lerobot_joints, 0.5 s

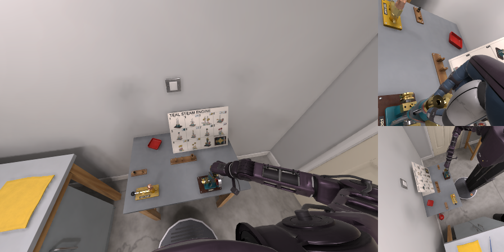R joints 14 67 -58 120 39 -33 12, 333 -182 195, -1 0 -100, 68 73 0, 5, tips 12 27 104, 14 53 105, 5 37 54, -8 34 48, -18 35 43. Torso joints 870. Base. Camera 128 -17 829, 65 -11 -75, -17 -99 0
{"j1.pos": 13.9, "j2.pos": 67.0, "j3.pos": -58.4, "j4.pos": 120.2, "j5.pos": 38.8, "j6.pos": -32.6, "j7.pos": 11.6, "grip.pos": 6, "thumb_x.pos": 11.7, "thumb_y.pos": 27.1, "thumb_z.pos": 104.1, "index_x.pos": 13.7, "index_y.pos": 52.7, "index_z.pos": 105.1, "middle_x.pos": 5.4, "middle_y.pos": 36.7, "middle_z.pos": 53.5, "ring_x.pos": -8.3, "ring_y.pos": 34.2, "ring_z.pos": 48.4, "little_x.pos": -18.4, "little_y.pos": 35.1, "little_z.pos": 43.2, "t1.pos": 870.0, "forward.pos": 0.0, "left.pos": 0.0, "turn_left.pos": 0.0}

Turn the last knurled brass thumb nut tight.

{"j1.pos": 15.6, "j2.pos": 67.3, "j3.pos": -60.3, "j4.pos": 119.8, "j5.pos": 40.0, "j6.pos": -31.5, "j7.pos": 10.4, "grip.pos": 13, "thumb_x.pos": 11.5, "thumb_y.pos": 24.1, "thumb_z.pos": 104.2, "index_x.pos": 13.8, "index_y.pos": 55.4, "index_z.pos": 105.3, "middle_x.pos": 5.3, "middle_y.pos": 36.7, "middle_z.pos": 53.6, "ring_x.pos": -8.3, "ring_y.pos": 34.2, "ring_z.pos": 49.3, "little_x.pos": -18.0, "little_y.pos": 34.8, "little_z.pos": 43.7, "t1.pos": 870.0, "forward.pos": -0.2, "left.pos": -0.1, "turn_left.pos": 0.0}
